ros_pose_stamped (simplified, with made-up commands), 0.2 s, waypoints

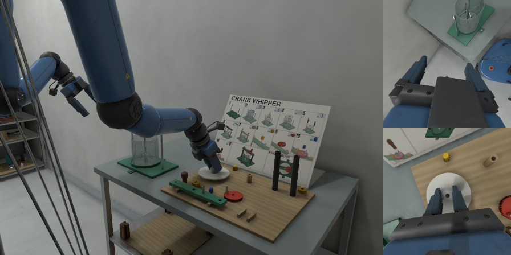R 570 -172 47, 48 -11 -87, -22 -98 0, 27. L 393 328 233, 50 -30 -81, -83 -44 -35, 94. Base. Camera -196 -710 453, 74 62 -27, 65 -76 0
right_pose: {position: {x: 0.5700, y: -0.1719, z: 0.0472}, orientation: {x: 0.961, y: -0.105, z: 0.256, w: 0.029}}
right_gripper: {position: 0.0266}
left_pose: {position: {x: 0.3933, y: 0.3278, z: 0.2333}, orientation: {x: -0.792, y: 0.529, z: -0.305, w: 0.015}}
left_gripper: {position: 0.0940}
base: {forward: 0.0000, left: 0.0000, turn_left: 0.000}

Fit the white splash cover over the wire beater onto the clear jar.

right_pose: {position: {x: 0.5643, y: -0.1479, z: 0.1211}, orientation: {x: 0.961, y: -0.105, z: 0.256, w: 0.029}}
right_gripper: {position: 0.0000}
left_pose: {position: {x: 0.3934, y: 0.3275, z: 0.2340}, orientation: {x: -0.792, y: 0.530, z: -0.304, w: 0.015}}
base: {forward: -0.0001, left: 0.0002, turn_left: 0.000}
